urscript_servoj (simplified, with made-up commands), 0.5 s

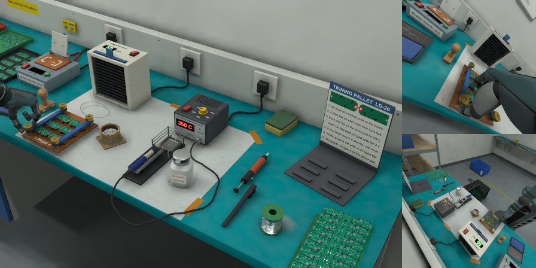R joints -40 29 133 -19 0, 400 301 49, 0 0 -100, 77 63 0, 16, tips 12 24 125, 19 67 126, 6 44 71. Torso joints 574. Base. Camera 832 -947 917, 6 80 -60, 100 -7 0
servoj([-0.6906, 0.5087, 2.3282, -0.3397, 0.0056])
rq_move(212)
set_thumb([0.012, 0.024, 0.125])
set_index([0.019, 0.067, 0.126])
set_middle([0.006, 0.044, 0.071])
set_torso([0.574])
set_base([0.000, 0.000, 0.0000])

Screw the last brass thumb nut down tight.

rq_move(255)
set_thumb([0.006, 0.041, 0.123])
set_index([0.025, 0.050, 0.123])
set_middle([0.006, 0.044, 0.070])
set_base([0.000, 0.000, 0.0001])
